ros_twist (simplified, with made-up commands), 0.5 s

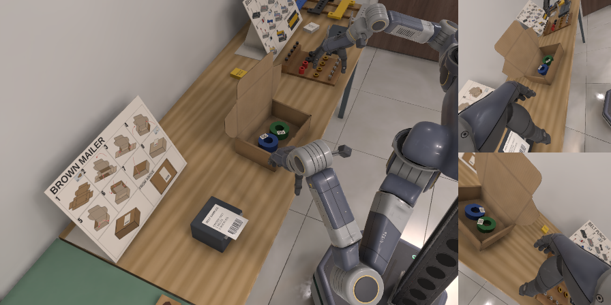R 492 -231 203, 0 0 -100, 96 28 0, 87, tips 15 -4 124, 22 98 125, 4 98 125, -13 99 121, -28 99 105. L 351 290 201, 1 0 -100, -79 62 -1, 88, tips 15 6 125, 20 -95 127, 4 -99 125, -13 -100 122, -28 -98 106. Base. Camera 66 942 1063, 41 -54 -74, -81 -59 -2

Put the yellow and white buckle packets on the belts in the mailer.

right_twist: {linear: {x: 0.000, y: -0.001, z: 0.000}, angular: {x: 0.00, y: 0.00, z: 0.00}}
right_gripper: {position: 0.088}
right_thumb: {thumb_x: 0.000, thumb_y: 0.000, thumb_z: 0.000}
right_index: {index_x: 0.000, index_y: 0.000, index_z: 0.000}
right_middle: {middle_x: 0.000, middle_y: 0.000, middle_z: 0.000}
right_ring: {ring_x: 0.000, ring_y: 0.000, ring_z: 0.000}
right_little: {little_x: 0.000, little_y: 0.000, little_z: 0.000}
left_twist: {linear: {x: 0.000, y: -0.001, z: 0.000}, angular: {x: 0.00, y: 0.00, z: 0.00}}
left_gripper: {position: 0.088}
left_thumb: {thumb_x: 0.000, thumb_y: 0.000, thumb_z: 0.000}
left_index: {index_x: 0.000, index_y: 0.000, index_z: 0.000}
left_middle: {middle_x: 0.000, middle_y: 0.000, middle_z: 0.000}
left_ring: {ring_x: 0.000, ring_y: 0.000, ring_z: 0.000}
left_little: {little_x: 0.000, little_y: 0.000, little_z: 0.000}
cmd_vel: {linear: {x: 0.046, y: -0.163}, angular: {z: 0.045}}
